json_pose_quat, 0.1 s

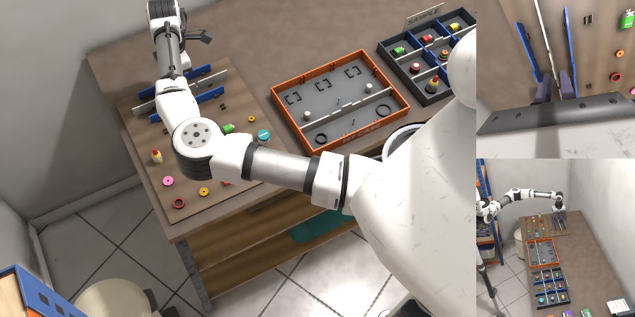R 865 44 78, 0 0 -100, -97 25 0, 18. Base. Camera 122 418 1085, 41 -29 -87, -65 -76 -5
{"arm": {"position": [0.865, 0.044, 0.078], "rotation": [0.001, 0.613, -0.790, -0.002], "gripper": 0.018}, "base": [0.000, 0.000, 0.000]}

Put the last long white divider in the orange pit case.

{"arm": {"position": [0.869, 0.047, 0.075], "rotation": [-0.001, 0.613, -0.790, -0.002]}}
